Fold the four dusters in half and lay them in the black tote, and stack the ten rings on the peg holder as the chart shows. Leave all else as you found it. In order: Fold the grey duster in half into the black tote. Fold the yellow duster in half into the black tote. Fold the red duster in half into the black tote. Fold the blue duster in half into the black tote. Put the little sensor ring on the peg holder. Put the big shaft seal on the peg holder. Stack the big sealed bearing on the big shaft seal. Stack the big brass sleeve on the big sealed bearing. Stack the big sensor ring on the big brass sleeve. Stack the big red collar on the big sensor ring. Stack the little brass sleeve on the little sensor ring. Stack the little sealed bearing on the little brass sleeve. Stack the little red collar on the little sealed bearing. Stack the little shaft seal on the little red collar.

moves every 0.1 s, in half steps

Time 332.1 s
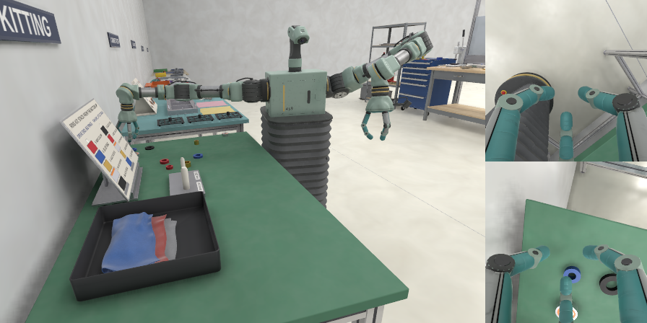C521 R340609623487599500599513497051t500466646i529517647m471517647e417554639 L622588520501598483506483402038t500527646i523487646m477487646e674510573

R511514482501496492500
R511516485501496492500
R509516486499498493500
R508514491499498496500
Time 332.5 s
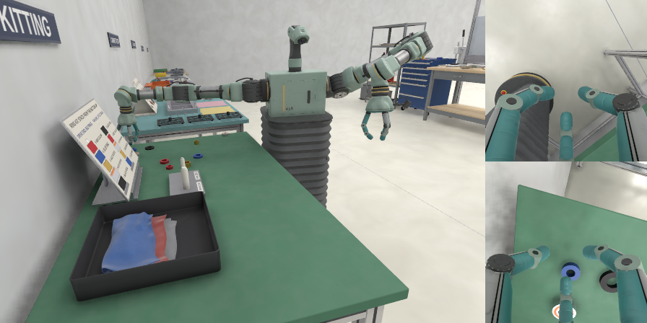C521 R342612620492600500600508499051t500466646i529517647m471517647e416555633 L622588520501599483506483402038t500527646i523487646m477487646e674510573

R506514492500498497500
R505516496
R504516499
R504514502
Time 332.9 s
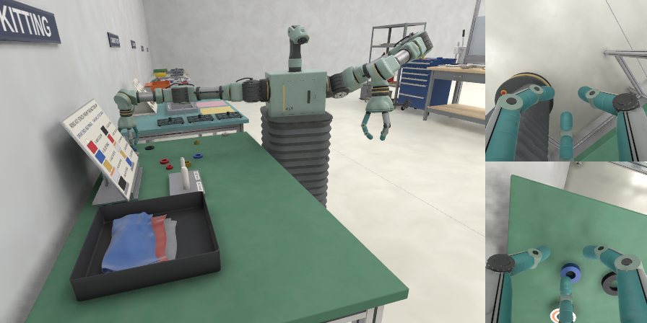C521 R343615619493600500600507500051t500466646i529517647m471517647e416556632 L622588520501598483506483402038t500527646i523487646m477487646e674510573

R503510503
R503508503
R501506504
Rm499501501
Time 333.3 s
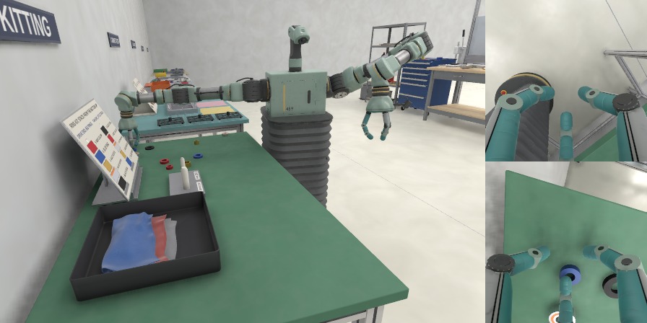C521 R343617618493600500600507500050t500466646i529517647m472515645e416557632 L623588520501598483507483402038t500527646i523487646m477487646e674510573

hold
Rm498503502
hold
hold
R498500504m498504502
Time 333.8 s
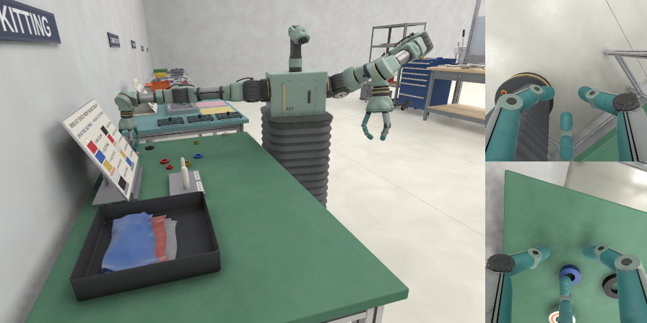C521 R343617618494600499600506500050t500466646i529517647m471515645e416557632 L623588520501598483506483402038t500527646i523487646m477487646e674510573

R498496504m498504503
R501492502m498504503
R506488498502500499500
R510484494m497503501
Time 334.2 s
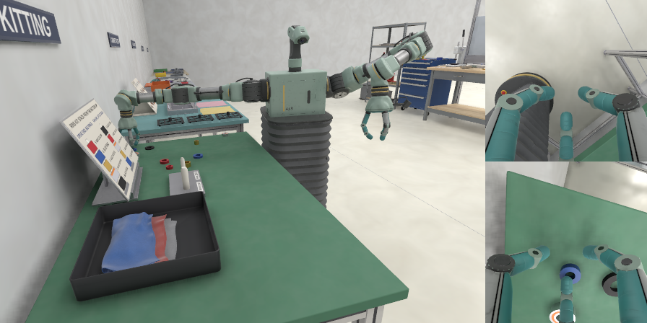C521 R343616618494600500600506500052t500466646i529517647m470519648e416557632 L622588520501598483506483402038t500527646i523487646m477487646e674510573

R512482489500498497500m499501500
R517482486502496496500m501499499
R518486481502496496500m501498498
R518490481502498496500
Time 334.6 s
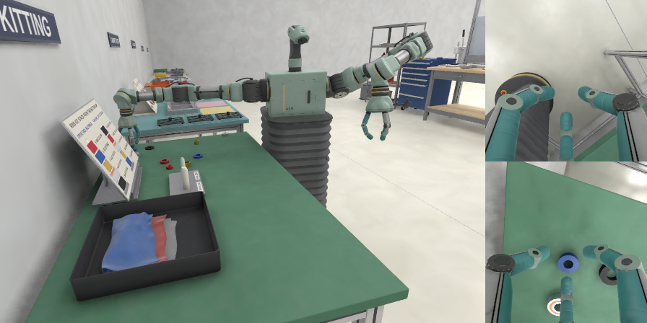C521 R346614615496600501600504502052t500466646i529517647m470518647e416555633 L623588520501598483506483402038t500527646i523487646m477487646e674510573

R515492487500498497500
R512492489500498497500
R510492494
hold
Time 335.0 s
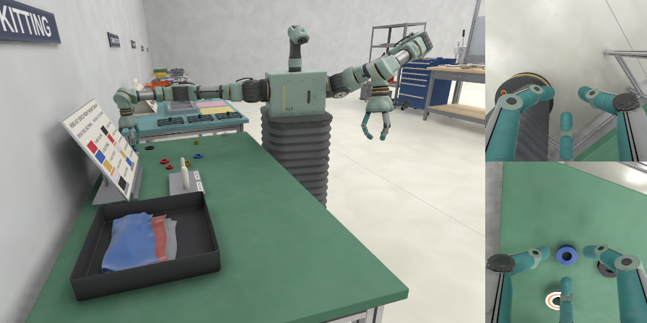C521 R348613613498600501600502503052t500466646i529517647m470517646e416555634 L622588520501598483506483402038t500527646i523487646m477487646e674510573

R503496500
hold
hold
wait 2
R504498502
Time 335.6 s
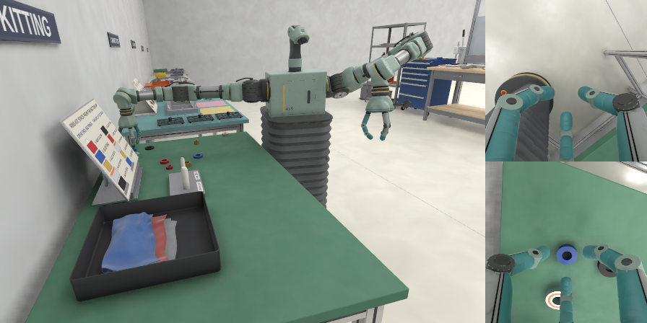C521 R348613613498600501600502503052t500466646i529517647m470517646e416555634 L622588520501598483506483402038t500527646i523487646m477487646e674510573

R504500502499500498500
R504502502
R503504500499500498500
R503504500499500498500
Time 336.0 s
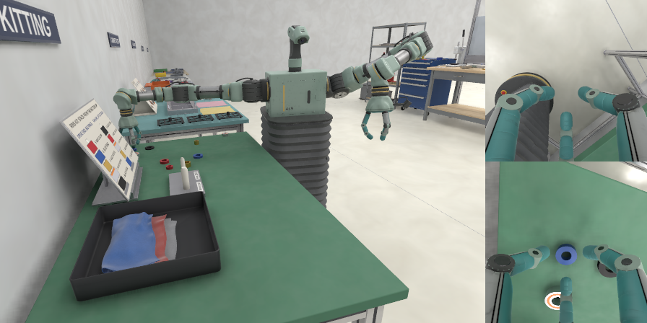C521 R348614613499600501600501503052t500466646i529517647m470517646e416555633 L622588520501598483506483402038t500527646i523487646m477487646e674510573

R503506500
R503508500499498498500
R504508502
R504508502499500498500
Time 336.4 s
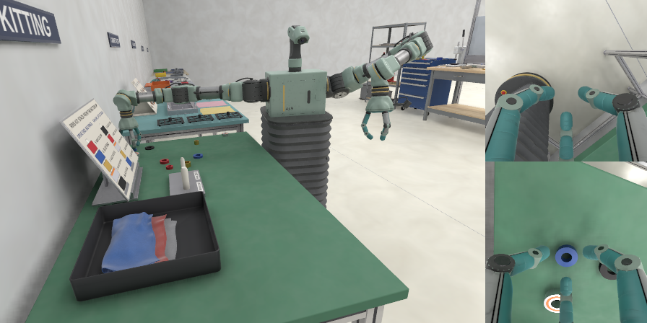C521 R348616612500600500600500504052t500466646i529517647m470517646e416556632 L622588520501598483506483402038t500527646i523487646m477487646e674510573

R503508503
R501508502e501516489
R501506502e498512491
R501506502
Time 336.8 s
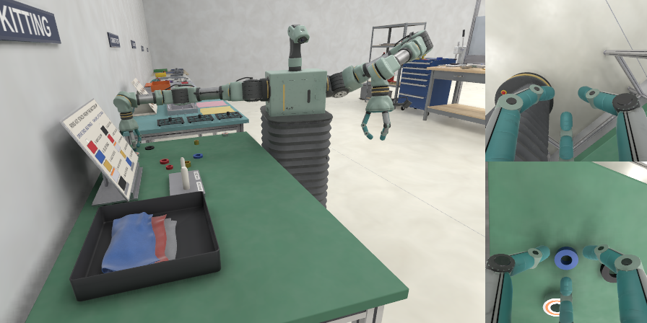C521 R348618612500600499600500503052t500466646i529517647m470517646e416558631 L622588520501598483507483402038t500527646i523487646m477487646e674510573

R503508503
R503506503
R503506503
hold
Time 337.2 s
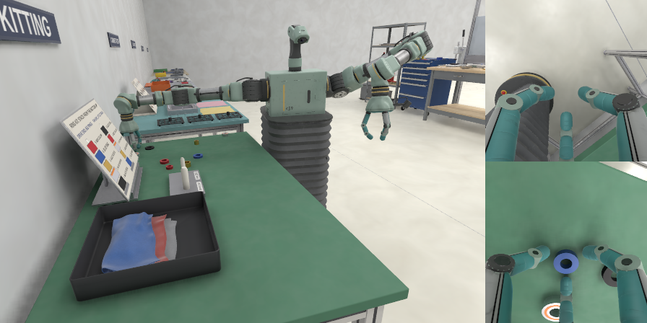C521 R348619612500600500600500503051t500466646i529517646m470517646e416559631 L623588520501598483506483402038t500527646i523487646m477487646e674510573

R501496502i501500500
hold
hold
hold
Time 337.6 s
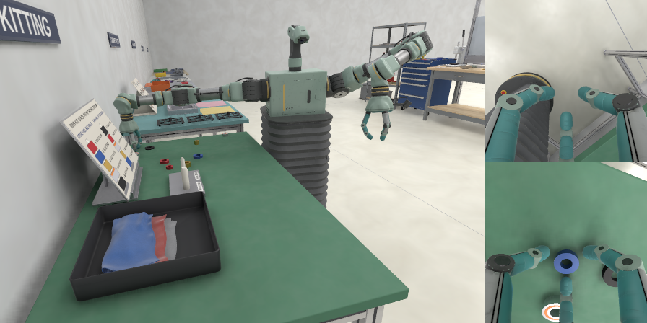C521 R348619612501600500600500503052t500466646i529517646m470517646e416558631 L622588520501598483506483402038t500527646i523487646m477487646e674510573

hold
hold
Rt500505500i496498500m504498500
hold
Rt500505500i496498500m504498500
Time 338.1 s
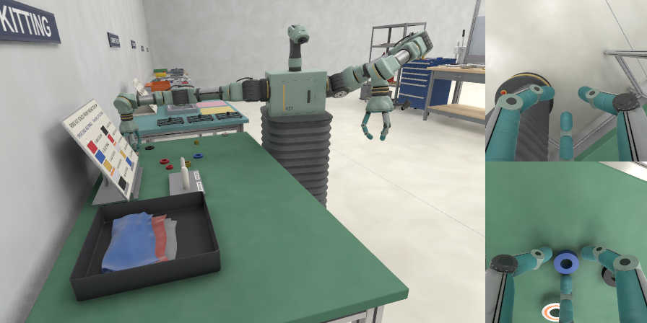C521 R348619612500600500600500503044t500471646i526516646m473516646e416558631 L622588520501598483506483402038t500527646i523487646m477487646e674510573

Rt500505500i496498500m504498500
Rt500505500i496498500m503498500
Rt500505500i496497500m503498500
Rt500505500i496497500m503498500
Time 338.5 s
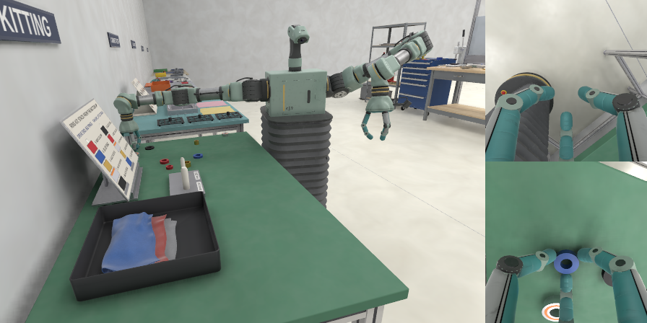C521 R348619612500600500600500503034t500477646i522513646m477513646e416558631 L622588520501598483506483402038t500527646i523487646m477487646e674510573

Rt500505500i496497500m503498500
Rt500505500i496498500m503498500
Rt500501499i498499499m501499499
Rt500504498i494496497m505497498
Rt500507496i490494495m510494496
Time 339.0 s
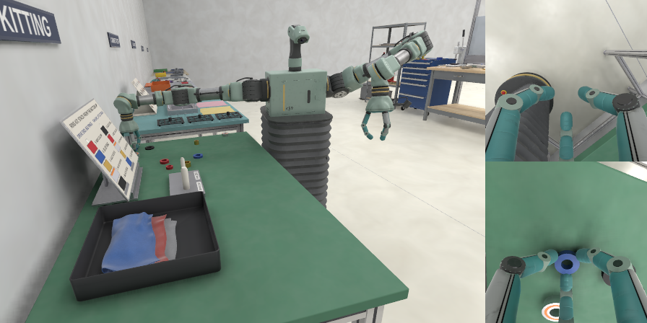C521 R348619612500600500600500503031t500479647i520512647m478513646e416558631 L622588520501598483507483402038t500527646i523487646m477487646e674510573

Rt500509496i489493495m511494495
Rm510494496
hold
hold
hold
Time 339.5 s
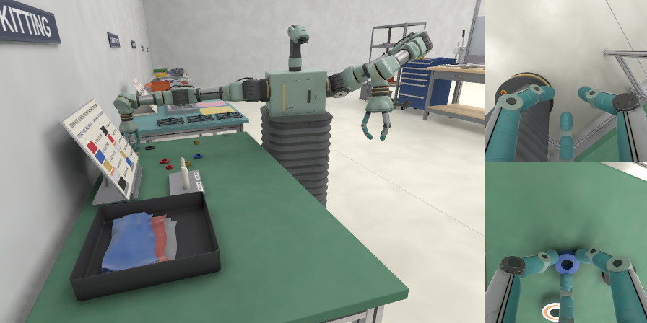C521 R348619612500600500600500503029t500480646i520511646m479512646e416558631 L622588520501598483506483402038t500527646i523487646m477487646e674510573

hold
R503494503
R503492500
R503490500
R503486500
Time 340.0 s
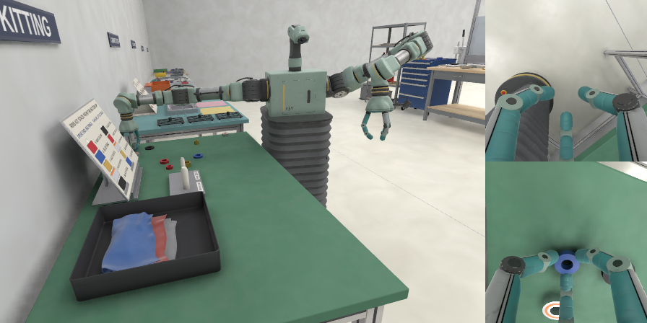C521 R348618612500600500600500503029t500480646i520511646m479512646e416558631 L622588520501598483506483402038t500527646i523487646m477487646e674510573

R504482502
R505478503500498500500
R508476503
R511474504
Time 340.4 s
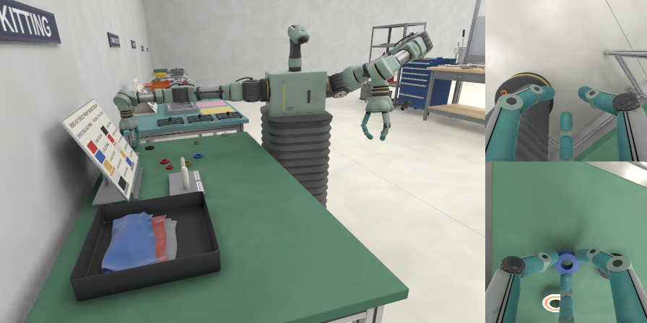C521 R349615612500600500600500504029t500480646i520511646m479512646e416556633 L622588520501598483506483402038t500527646i523487646m477487646e674510573

R514470501500498500500
R517468501500496500500
R523466499
R530466495500494500500
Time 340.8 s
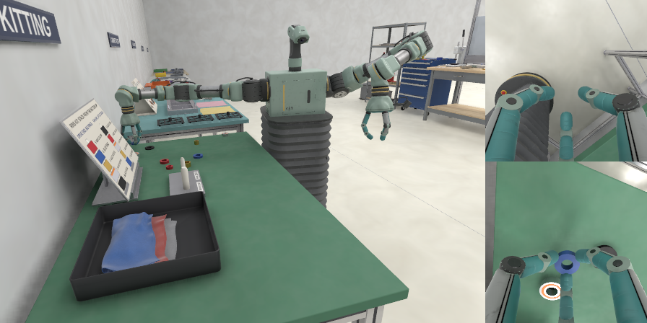C521 R352610612500600500600500506029t500480646i520511646m479512646e417554638 L622588520501598483506483402038t500527646i523487646m477487646e674510573

R539466493500494500500
R547464490500492500500
R558462487500492500500e516494549
R565462483500492500500
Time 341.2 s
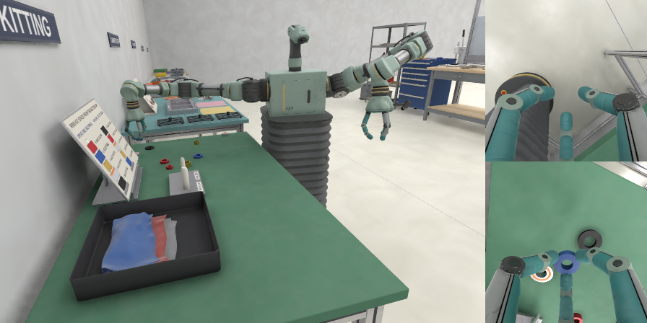C521 R361603609500600500599500511029t500480646i520511646m479512646e419552647 L622588520501599483506483402038t500527646i523487646m477487646e674510573

R570464476499492498500
R570466471499492498500
R571468459499490498500
R570470452500490500500
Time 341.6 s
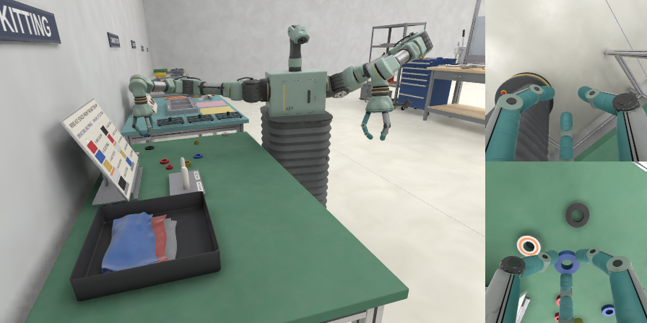C521 R373597603499600500599501517029t500480646i520511646m479512646e421550653 L623588520501598483506483402038t500527646i523487646m477487646e674510573

R570474444500490500500e498500494
R571476441499490498500e493502482
R571478435499490498500e492502478
R571478435499490498500e488500468
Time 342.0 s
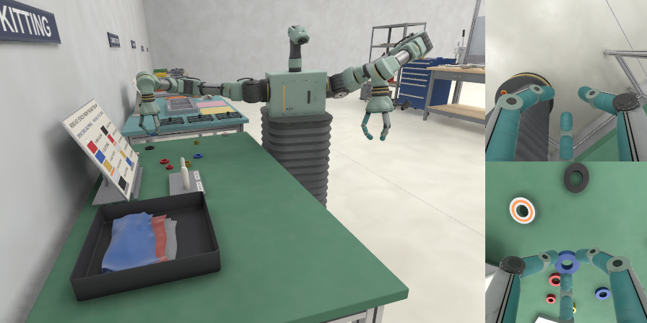C521 R386594591499600500597501523029t500480646i520511646m479512646e421550652 L622588520501599483506483402038t500527646i523487646m477487646e674511573

R567478434500492500500e487500464
R563482432499492498500e485504455
R557482429499492498500
R553486427499492498500
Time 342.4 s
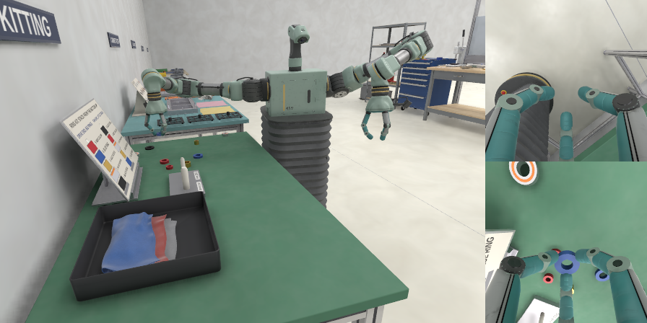C521 R398591578500600500596500528029t500480646i520511646m479512646e418550644 L622588520501598483506483402038t500527646i523487646m477487646e674510573

R550488427500492500500
R546490425500494500500
R545490424500494500500
R542492424500494500500
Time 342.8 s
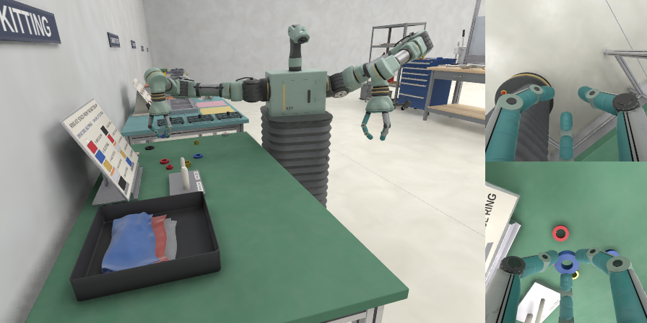C521 R406589563500600500595500532029t500480646i520511646m479512646e416550632 L622588520501599483506483402038t500527646i523487646m477487646e674510573

R542492424499494498500
R542492426499494498500
R540492433499494498500
R534492444500494500500
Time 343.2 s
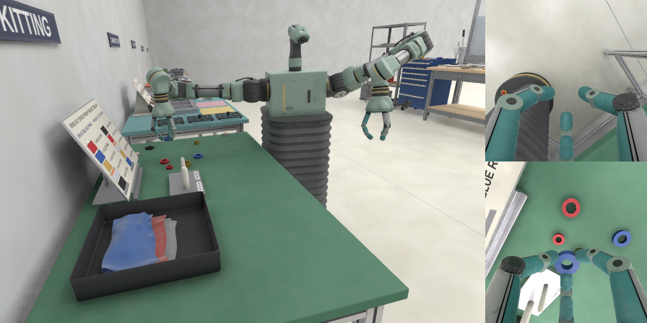C521 R413589550500600500593500536029t500480646i520511646m479512646e415550619 L622588520501599483506483402038t500527646i523487646m477487646e674510573

R525494459
R519494470498498501500
R511496485
hold
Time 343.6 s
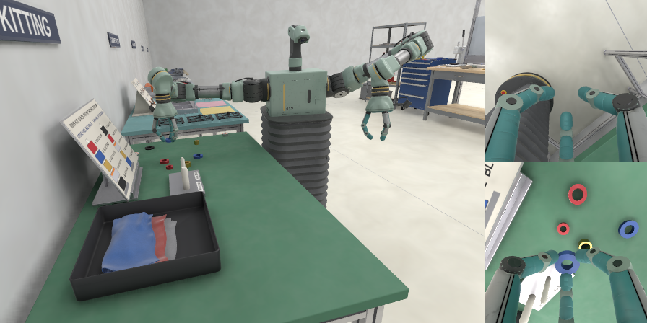C521 R416588544500600500593500537029t500480646i520511646m479512646e415550612 L622588520501598483506483402038t500527646i523487646m477487646e674510573

R501496502
hold
Rt500507497i489495495m510493495
hold
hold
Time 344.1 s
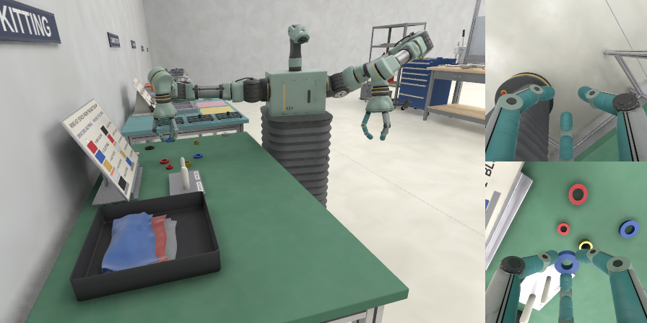C521 R416588544500600500593500537029t500479646i519512646m479512646e415551612 L622588520501598483506483402038t500527646i523487646m477487646e674510573

R507496496
R509494489500498500500
R514494480
R520492472
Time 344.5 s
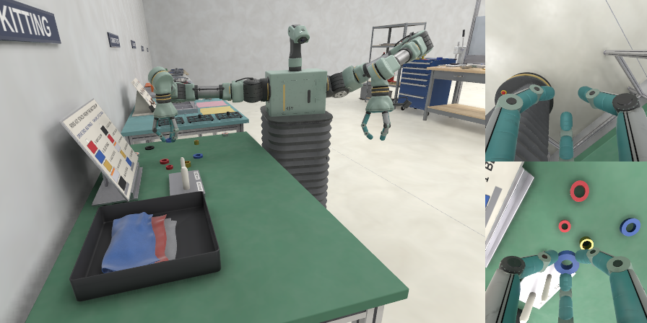C521 R417588542500600500593500538029t500479646i519512646m479511646e415551609 L622588520501598483506483402038t500527646i523487646m477487646e674510573

R525492462500498500500
R528490457500496500500t500508497i490494496m510495496
R530490452500496500500
R532490451500496500500
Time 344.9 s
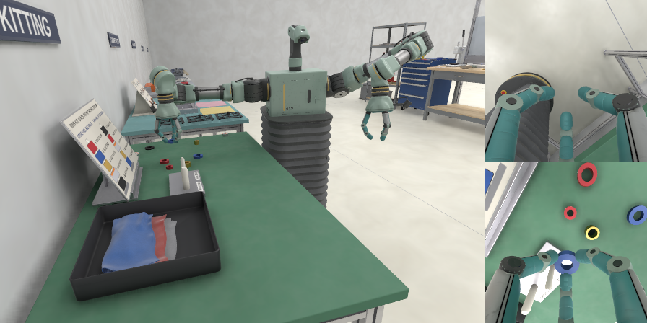C521 R422587534500600500592500540029t500479646i520511646m479512646e417552600 L622588520501599483506483402038t500527646i523487646m477487646e674510573

R532490451500496500500
R532490451500496500500e517494443 Le497502497
R532490451500496500500e519486443
R530488452498496501500e519484446
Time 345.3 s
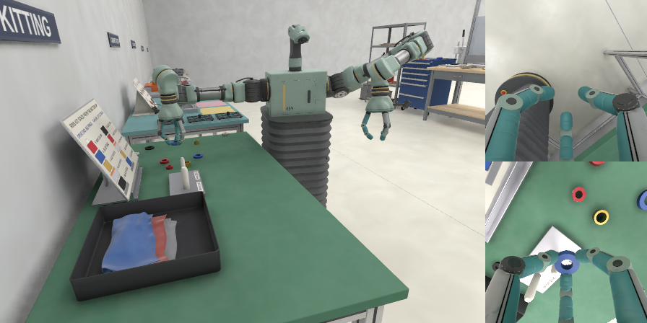C521 R427586524501600500591499542029t500479646i520511646m479512646e419551590 L622588520501598483506483402038t500527646i523487646m477487646e674510573

R530488452498496501500e521486448
R530490452498496501500e522482449
R527490458500496500500
R525492465
